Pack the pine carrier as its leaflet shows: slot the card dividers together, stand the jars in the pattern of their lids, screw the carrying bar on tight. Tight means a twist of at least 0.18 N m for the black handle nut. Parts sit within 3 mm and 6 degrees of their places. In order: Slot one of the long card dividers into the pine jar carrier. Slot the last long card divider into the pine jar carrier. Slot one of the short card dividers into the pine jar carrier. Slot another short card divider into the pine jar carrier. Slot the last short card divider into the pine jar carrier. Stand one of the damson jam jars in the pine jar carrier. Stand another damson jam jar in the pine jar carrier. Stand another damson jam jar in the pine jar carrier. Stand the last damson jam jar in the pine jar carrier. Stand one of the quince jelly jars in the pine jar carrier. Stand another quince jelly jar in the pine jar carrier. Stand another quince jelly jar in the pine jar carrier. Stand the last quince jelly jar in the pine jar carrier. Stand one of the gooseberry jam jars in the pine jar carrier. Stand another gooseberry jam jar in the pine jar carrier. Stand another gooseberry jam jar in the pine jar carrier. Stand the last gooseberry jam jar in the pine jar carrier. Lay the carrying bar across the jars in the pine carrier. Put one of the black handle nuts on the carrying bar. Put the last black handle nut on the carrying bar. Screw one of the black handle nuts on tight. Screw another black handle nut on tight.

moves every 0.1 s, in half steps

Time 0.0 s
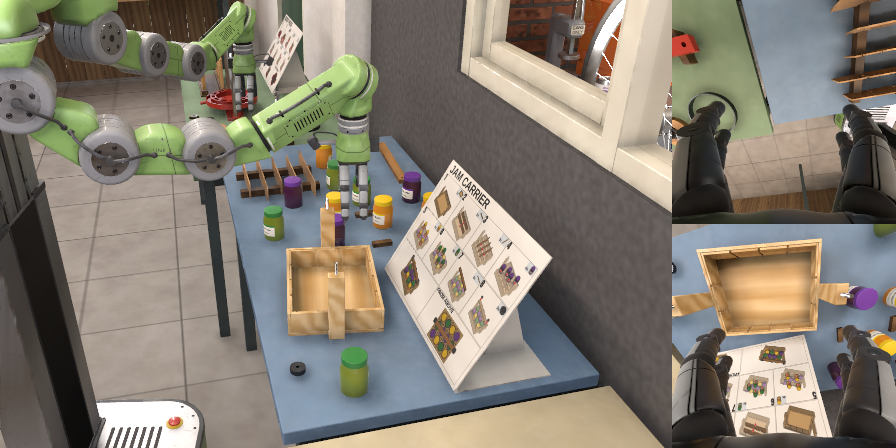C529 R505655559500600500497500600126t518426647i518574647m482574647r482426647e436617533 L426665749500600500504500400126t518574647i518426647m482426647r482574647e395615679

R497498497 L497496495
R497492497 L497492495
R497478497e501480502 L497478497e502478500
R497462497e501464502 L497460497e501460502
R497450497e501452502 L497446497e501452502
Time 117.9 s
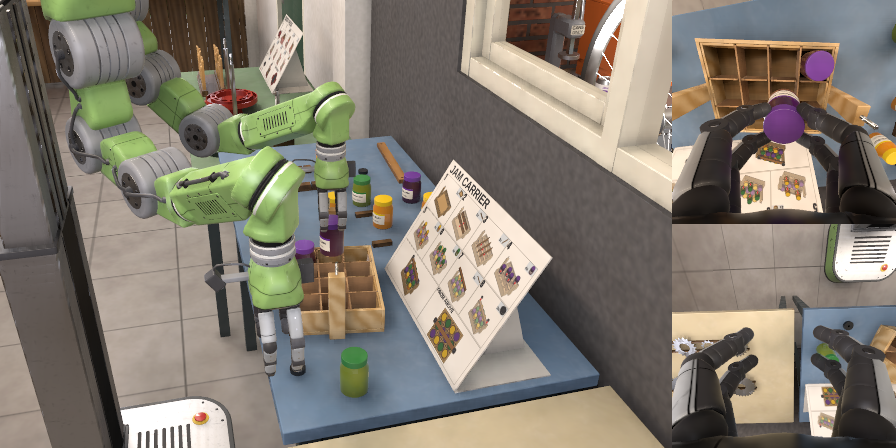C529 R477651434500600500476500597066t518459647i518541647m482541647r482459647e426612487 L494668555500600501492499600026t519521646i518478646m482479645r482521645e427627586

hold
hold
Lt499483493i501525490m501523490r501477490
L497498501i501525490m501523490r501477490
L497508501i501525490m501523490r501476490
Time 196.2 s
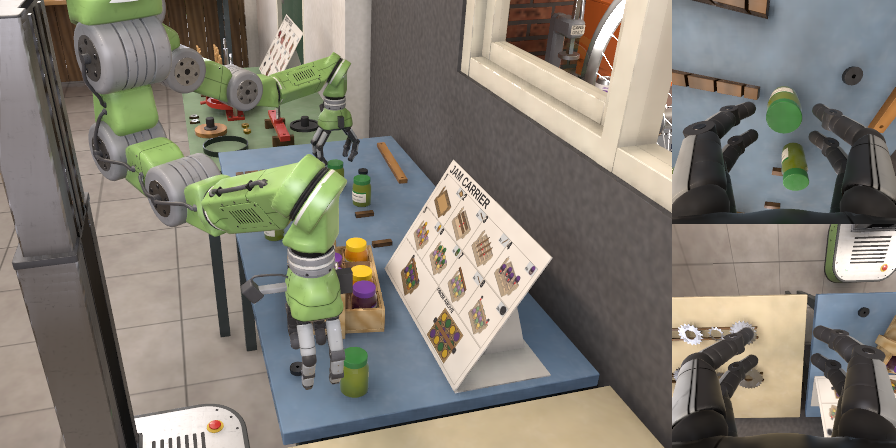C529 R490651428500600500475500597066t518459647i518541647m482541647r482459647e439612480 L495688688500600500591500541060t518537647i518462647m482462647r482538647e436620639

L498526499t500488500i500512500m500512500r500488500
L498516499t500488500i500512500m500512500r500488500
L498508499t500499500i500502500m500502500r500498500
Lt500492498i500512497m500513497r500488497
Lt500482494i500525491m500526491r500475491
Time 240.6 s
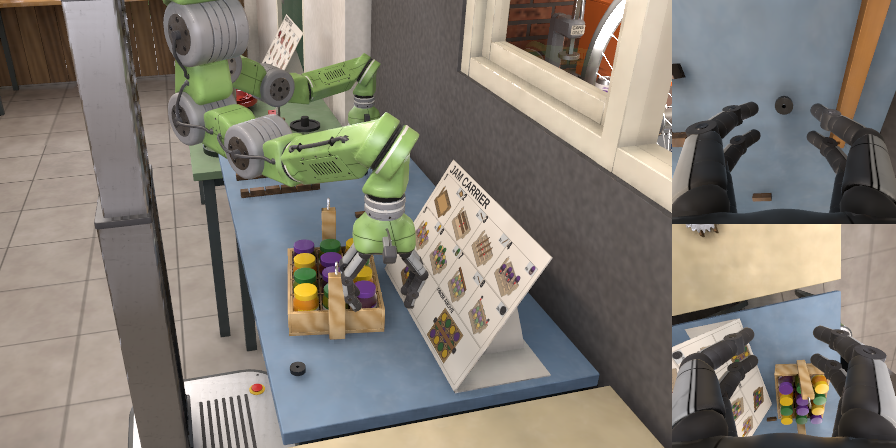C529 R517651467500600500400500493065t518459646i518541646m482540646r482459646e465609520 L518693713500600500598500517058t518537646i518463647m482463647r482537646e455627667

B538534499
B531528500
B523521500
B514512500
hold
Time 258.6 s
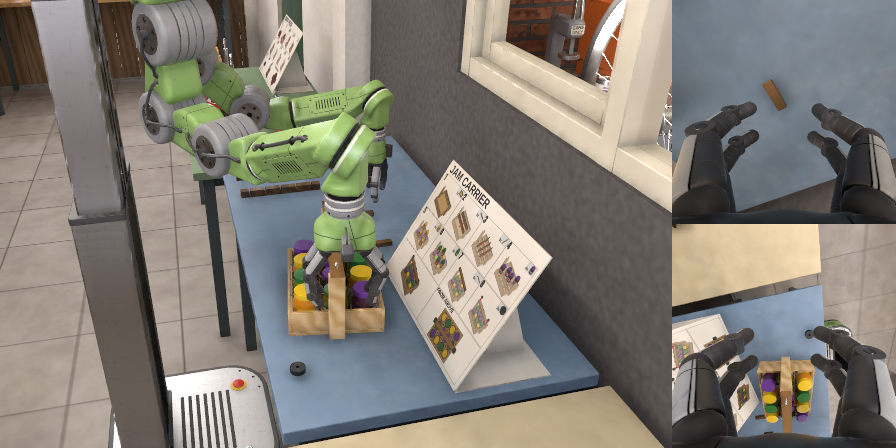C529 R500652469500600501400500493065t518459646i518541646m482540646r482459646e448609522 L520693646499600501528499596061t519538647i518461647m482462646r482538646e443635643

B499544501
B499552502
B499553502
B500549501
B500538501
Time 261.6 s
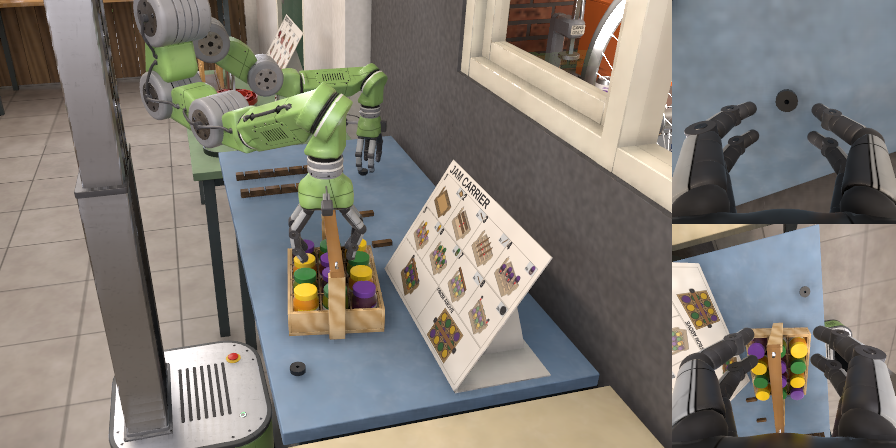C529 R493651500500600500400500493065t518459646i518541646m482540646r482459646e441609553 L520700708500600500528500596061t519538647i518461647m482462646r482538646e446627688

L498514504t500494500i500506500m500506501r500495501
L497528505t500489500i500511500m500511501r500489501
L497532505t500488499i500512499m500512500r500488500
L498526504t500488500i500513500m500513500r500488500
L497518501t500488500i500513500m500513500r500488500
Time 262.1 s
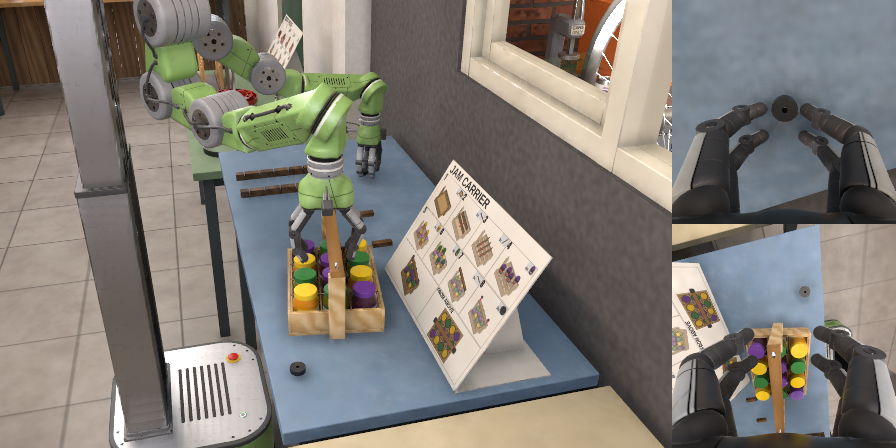C529 R493651500500600500400500493065t518459646i518541646m482540646r482459646e441609553 L520707709500600500528500596032t519523647i518475647m482476647r482524647e448626688

L497508501t500498500i500504499m500504499r500496499
Lt500494498i500510497m500510497r500489497
Lt500490496i500515494m500515494r500485494
Lt500488496i500516494m500516494r500484494
Li500515495m500511496r500490496
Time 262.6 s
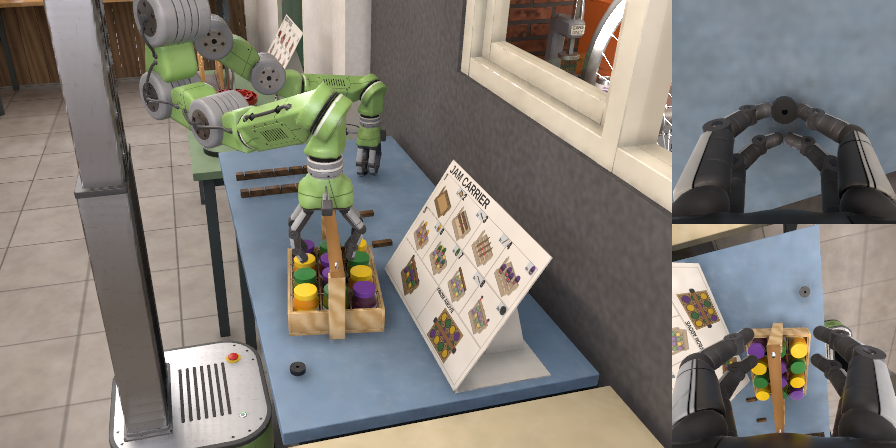C529 R493651500500600500400500493065t518459646i518541646m482540646r482459646e441609553 L520708709500600500528500596022t519519646i518481645m482493641r482507641e448626688

L497492501t500489496i500516495m500505499r500495499
L497486501
L497476501
L497470501
L498470499
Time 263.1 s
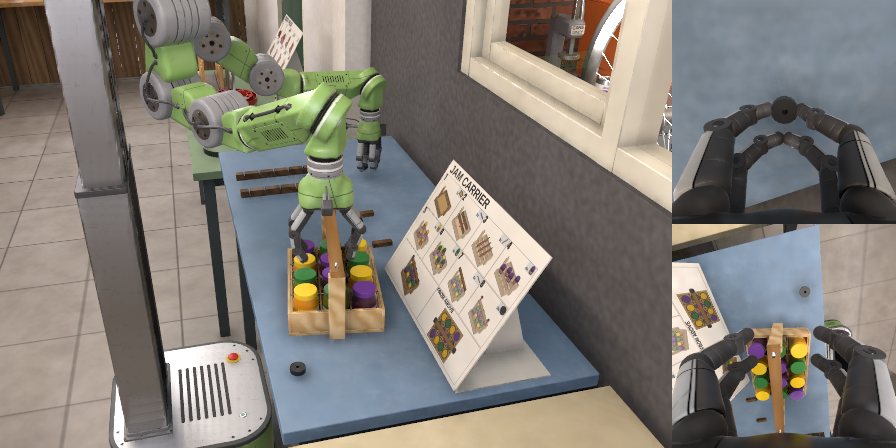C529 R493651500500600500400500493065t518459646i518541646m482540646r482459646e441609553 L520702709500600500528500596022t519519646i518481646m482493642r482506642e447627688

L497476501
L499484502
hold
hold
R497480501t500502500i500498500m500498500r500502500 L496472500
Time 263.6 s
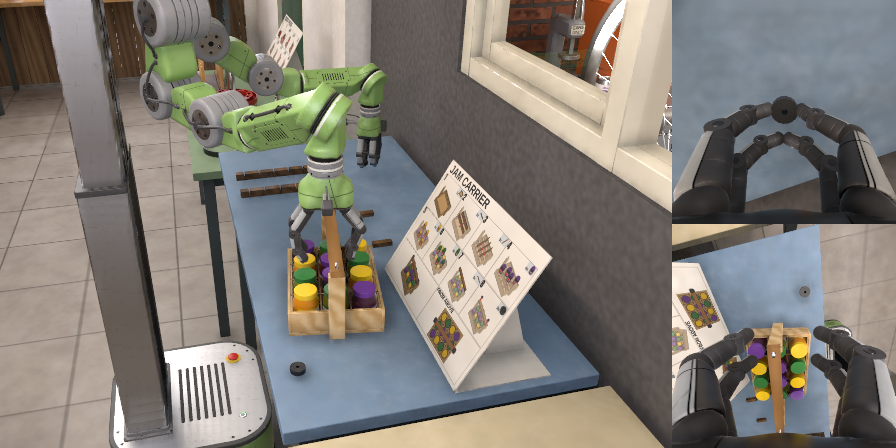C529 R493651500500600500400500493065t518459646i518541646m482540646r482459646e441609553 L520700709500600500528500596022t519519646i518481646m482493642r482506642e447627688

R496464500t500504500i500494500m500494500r500506500 L492444498t500490497i500515495m500502499r500498499
R492472498t500502500i500498500m500498500r500502500 L481424493
R487494496500498500500t500504500i500495500m500495500r500505500 L468416488
R483522494500494500500t500499500i500501500m500502500r500499500 L459410484
R479546489500492500500 L452410480i500513495m500502499r500499499
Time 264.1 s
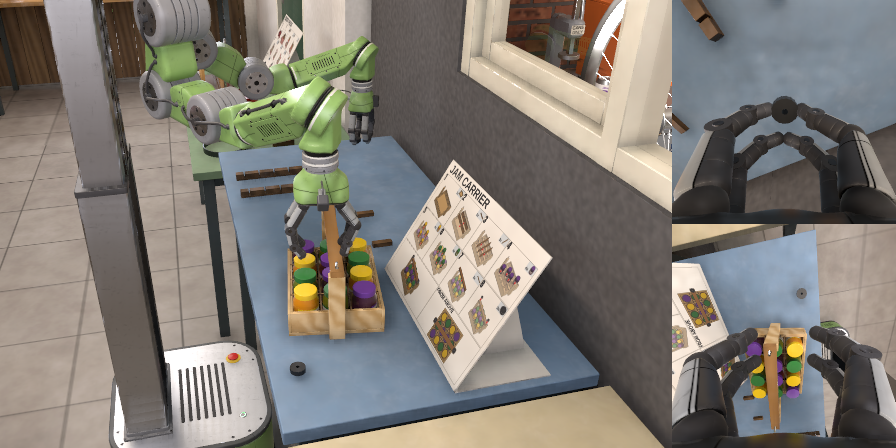C529 R490650499500600500401500490058t518463646i518537646m482537646r482463646e440608553 L513678706501600501528499596022t519519646i518481646m482493642r482507642e440628686

R476570486500492500500 L448410479t500490497i500513496m500501500r500499500
R472588484500490500500 L447412476496500503500t500491497i500512496
R470596483500490500500 L447414476r500499500
R468598484498490499500 L450418479i500512496m500500499
R468598484499490497500 L459434484t500492497i500511496m500499500r500501500
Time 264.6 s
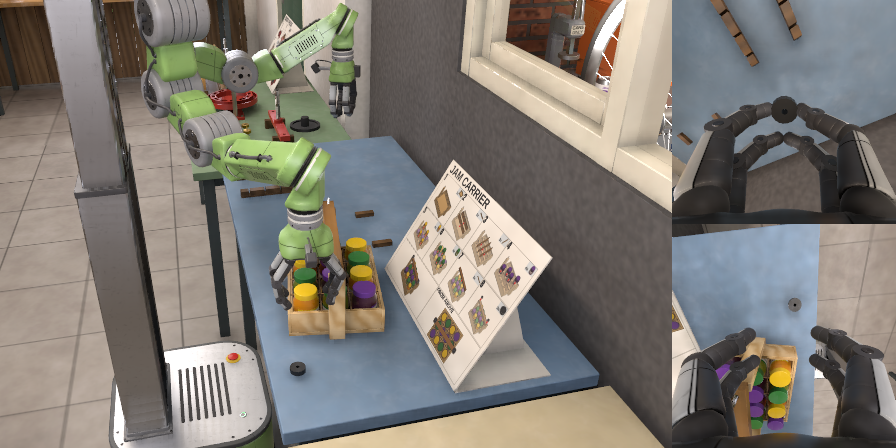C529 R483675494499600501402500481061t518461646i518538646m482539646r482462646e436620554 L500656700502600500527500596022t519519646i518481646m482493643r482507643e431623683

R470598485499490497500 L470452489
R476596486498492499500 L483474494
R479592489498494499500
R486574493 Li500512496m500501500r500499500
R493552496 Lt500491497i500513496
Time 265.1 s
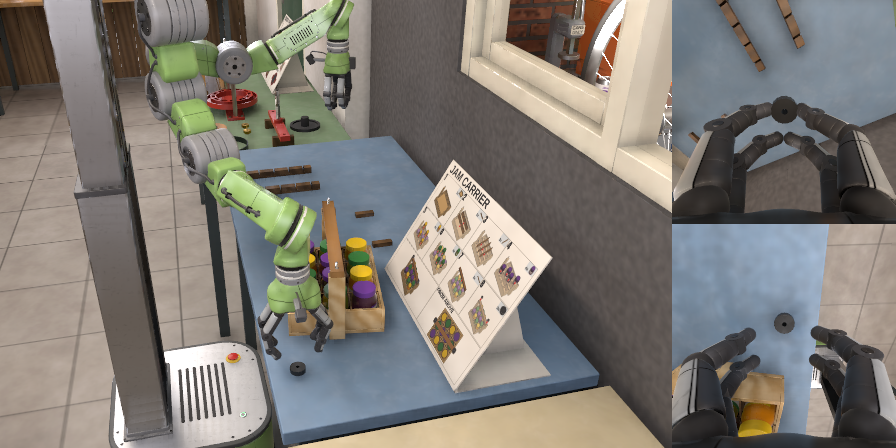C529 R478698491500600501403500475061t518461646i518538646m482539646r482462646e434629553 L497651699500600499528501596022t519519646i518481646m482492643r482508643e428617682

R496526500 Lm500502499r500498499
Re498506504 L495498502e495482497
R497498501 Lt500492497i500512496m500501500r500499500
hold
hold
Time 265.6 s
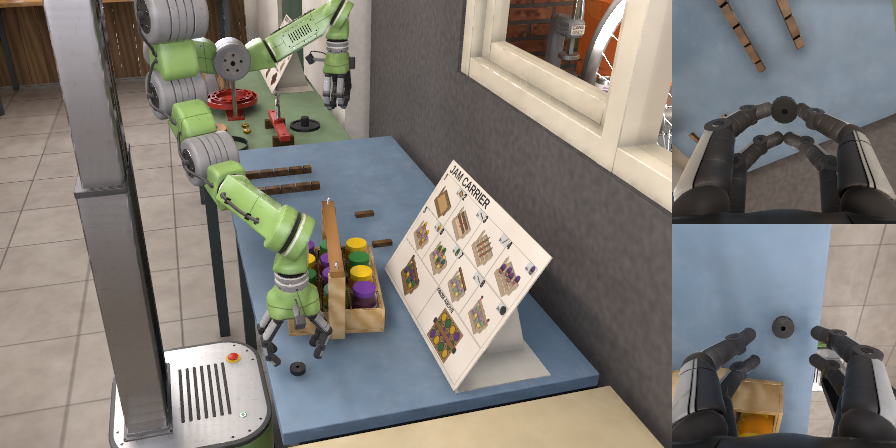C529 R478700491500600500403500476061t518461646i518538646m482539646r482462646e434630554 L497651699500600499528501596022t519519646i518481646m482493643r482507643e427614681

hold
Lt500493498i500511496m500499500r500501500
L499500502i500510497
R498498504
Lm500499500r500501500
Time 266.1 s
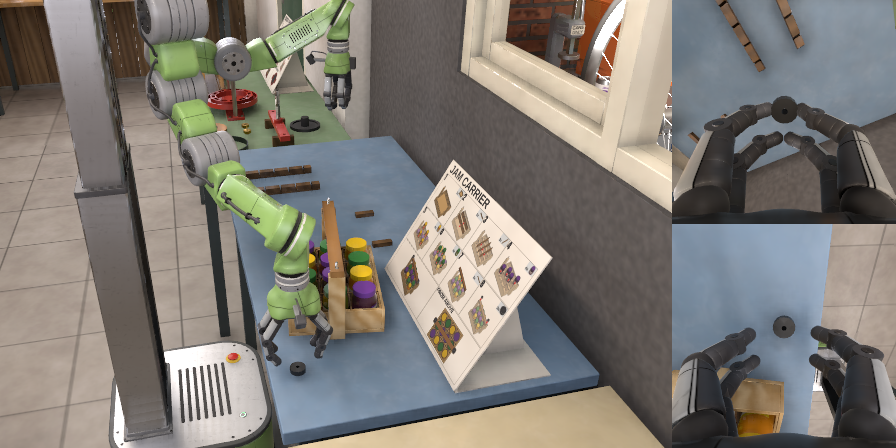C529 R478700491500600500403500476061t518461646i518538646m482539646r482462646e434630554 L497651699500600499528501596022t519519647i518481646m482492643r482508643e427614681

hold
hold
R497512501t500505500i500494500m500495500r500506500e500516500 Li500511496m500501500r500499500
R496526503t500511500i500489500m500489500r500511500e499520502 Lt500492497
R496530503499500502500t500512500i500488500m500488500r500512500e502512501
R499524502t500511500i500488500m500489500r500512500
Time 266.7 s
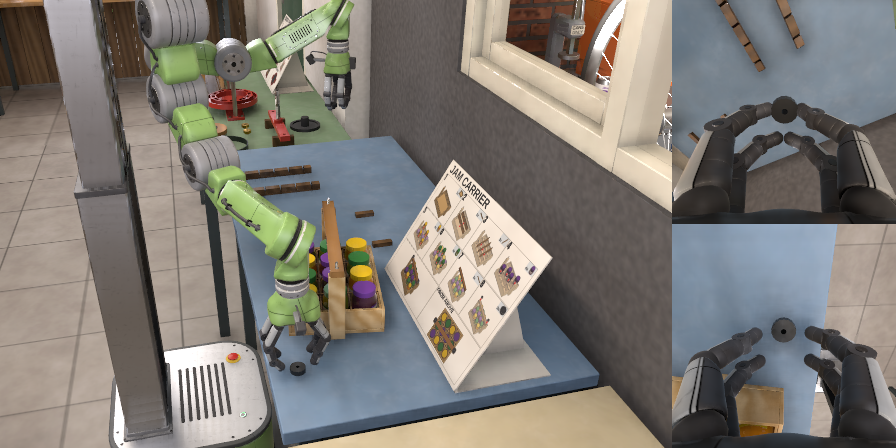C529 R478705491500600500403500476043t518471646i518529647m482530646r482471646e434633554 L497651699500600499528501596022t519519646i518481646m482492643r482508643e427615681

R497516501t500511500i500488500m500489500r500512500
R497506501t500504501i500499500m500496501r500503500
Rt500503499i500494498m500494499r500506498
Rt500507497i500488496m500489496r500511496
Rt500512496i500481494m500483494r500517494
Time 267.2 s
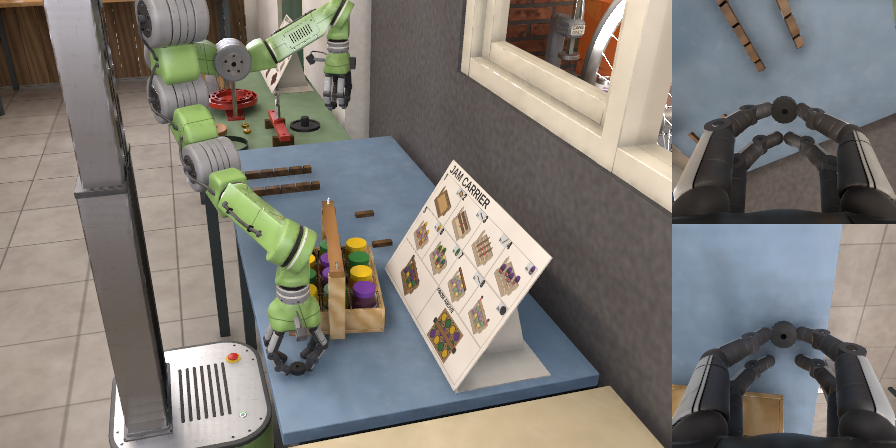C529 R478707492499600500403499475024t518480646i518519646m482518645r482483645e434633554 L497651699500600499528501596022t519519646i518481646m482492643r482508643e427615681

Ri500484495
R497494501r500508498
R497486501m500497500r500503500
R497476501
R498470499
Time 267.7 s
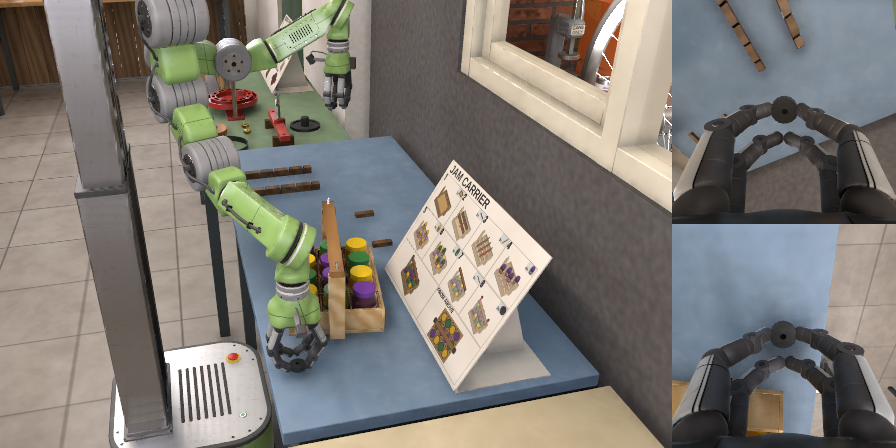C529 R478705492499600500403499476022t518481646i518518646m482508642r482494642e434633554 L497651699500600499528501596022t519519646i518481646m482492643r482508643e427615681

R499470502
R499476502
R497484501
hold
hold
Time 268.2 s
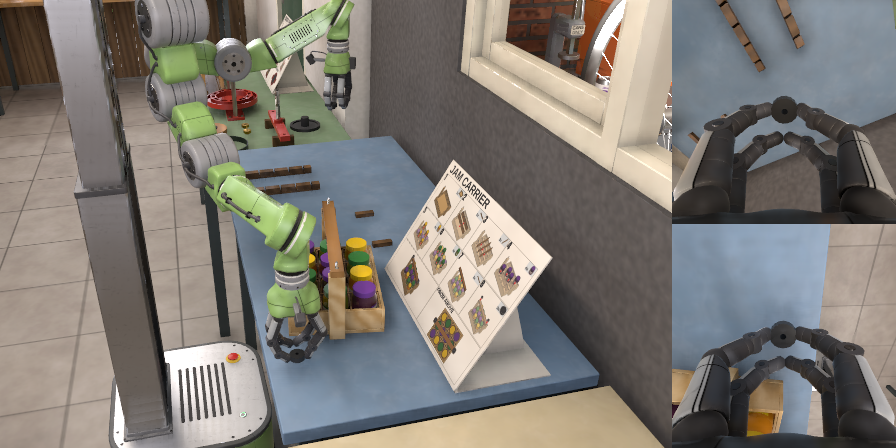C529 R478700492499600500403499476022t518481646i518518646m482507643r482494642e433632554 L497651699500600499528501596022t519519646i518481646m482492643r482508643e427615681

hold
R499470502 L497480496
R501440507500498500500 L497460487
R504416518500490500500 L496462476500496500500
R507404530502482501500 L495474464500492500500
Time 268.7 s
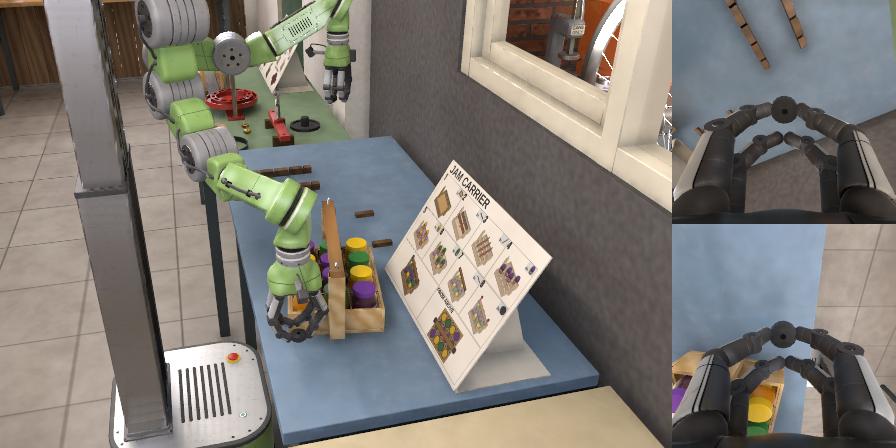C529 R479687494500600499404500471022t518481646i518518646m482507643r482494642e433629556 L497645695500600500526500597022t519519646i518481646m482492643r482508643e427610680

R514400543502476501500 L496486449500482500500
R522404554502472501500 L496492436500472500500
R533412559502470501500 L498498423500466500500
R541418561502468501500 L497500416500464500500
R544430560504470502500 L497502411499464502500
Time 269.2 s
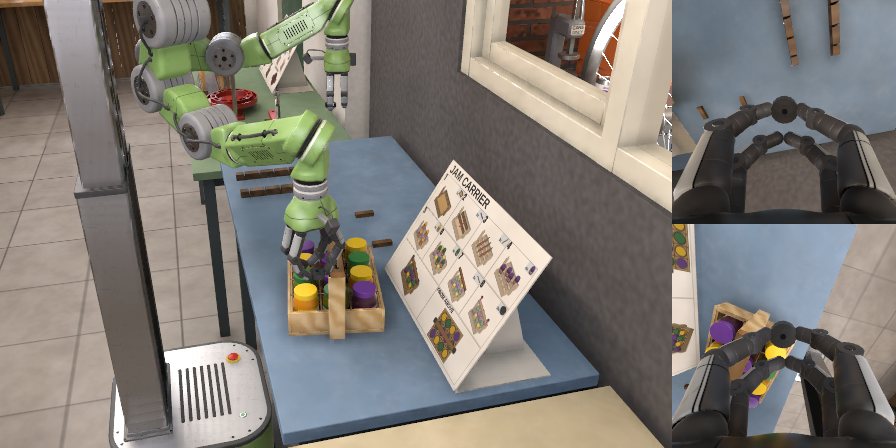C529 R487663508500600499415499447022t518481646i518518646m482507643r482494642e433619561 L497644675500600501498499600022t519519646i518481646m482492643r482508643e425609674

R540444558504474502500 L496504409497462501500
R525462553503480499500e506482510 L497506407498462499500
R509480545503488499500e498496513 L497508407498462499500
R500504531 L495508406498462499500
R498518517 L495506406498462499500
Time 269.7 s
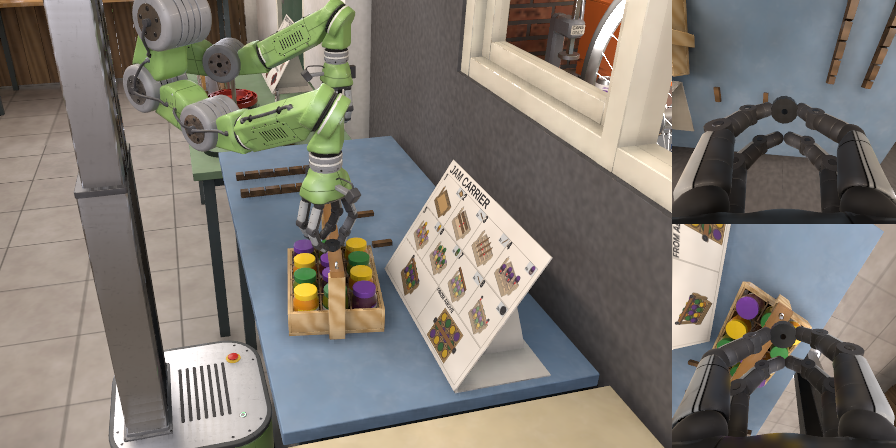C529 R492658519499600501423500437022t518481646i518518646m482507643r482494642e434615564 L496646650500600501463500593022t519519646i518481646m482492643r482508643e426611666

R496516507 L497508407498464499500e510498467
R496506503 L497508407498464499500e512494468
R497500501 L497508407498462499500e512496466
L497510407498462499500e515496465
L497508407498462499500e514492462
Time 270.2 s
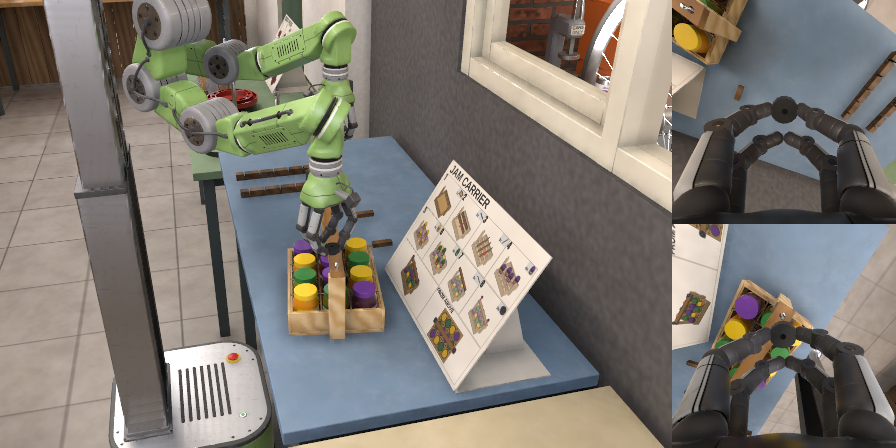C529 R492659520499600501423500437022t518481646i518518646m482507643r482494642e434617564 L496649624500600501434499575022t519519646i518481646m482492643r482508643e429610656

Re501498498 L496510409498462499500e519498458
L497510411498462499500
L498512414499462497500
L498512419499464497500
L498514423496468498500
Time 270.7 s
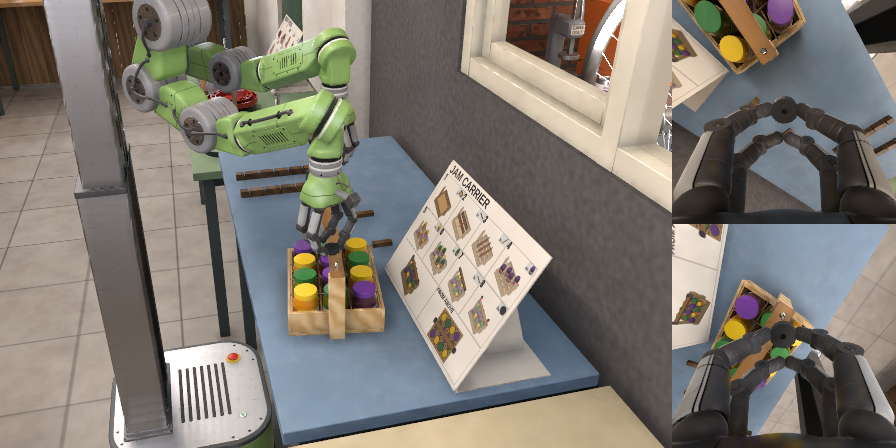C529 R492659519499600501423500437022t518481646i518518646m482507643r482494642e433616565 L496652600500600502412499548022t519519646i518481646m482492643r482508643e435611644

L497516434496478498500
L498520445498488499500
L498526463e504504482
L498530481
L496520494
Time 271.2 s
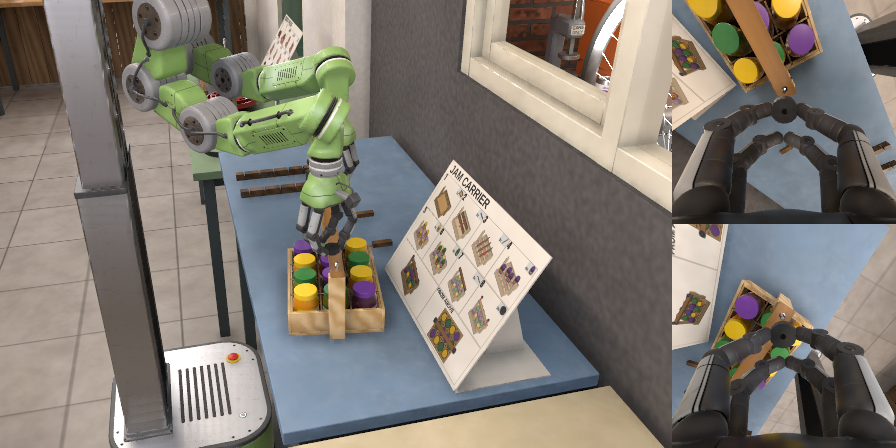C529 R492659519499600501423500437022t518481646i518518646m482507643r482494642e433616565 L495659589499600501409499540022t519519646i518481646m482492643r482508643e437612636

hold
hold
hold
hold
hold
R505502494
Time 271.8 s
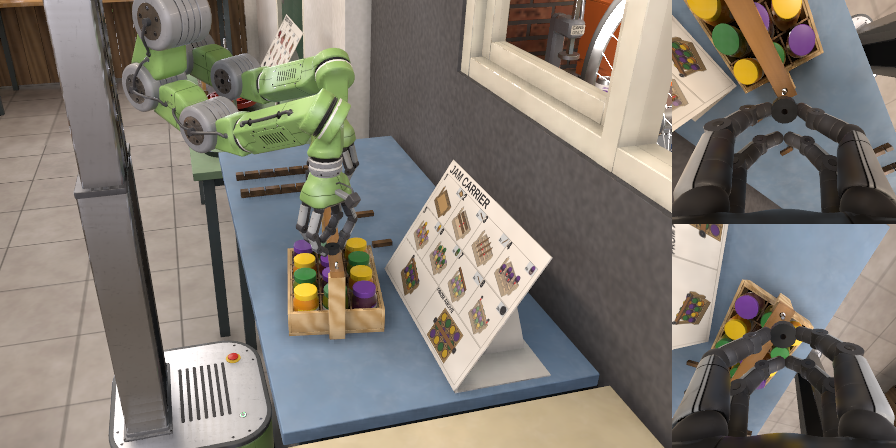C529 R492659519499600501423500437022t518481646i518518646m482507643r482494642e433616565 L495659589500600500409500541022t519519646i518481646m482492643r482508643e437613636

R511504487
R508506488502500501500
R504508493
R499508497
R497508501
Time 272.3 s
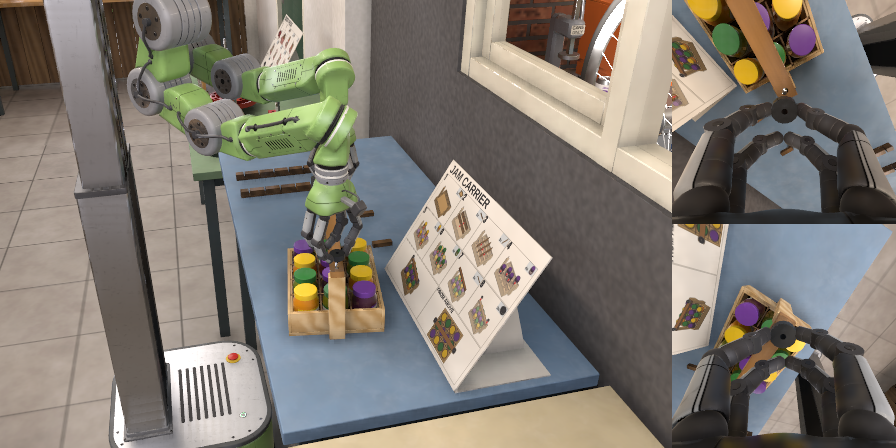C529 R495662517499600502423500437022t518481646i518518646m482507643r482494642e436617562 L495659588500600500409500541022t519519646i518481646m482492643r482508643e437613636

R496506503
R496506503
R497506501
R497506501
hold
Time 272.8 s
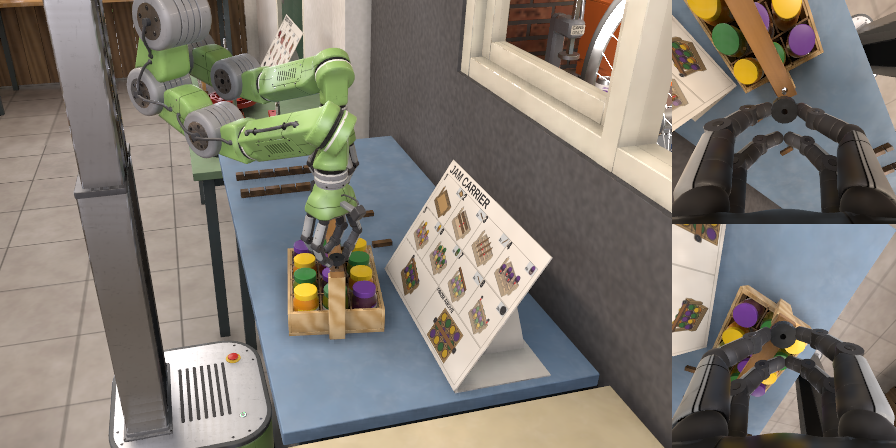C529 R494664517499600502423500437022t518481646i518518646m482507643r482494642e436618562 L495659589500600500409500541022t519519646i518481646m482492643r482508643e437613636

hold
hold
Lt500493498i500510496m500499500r500501500
L497500501
L495502493
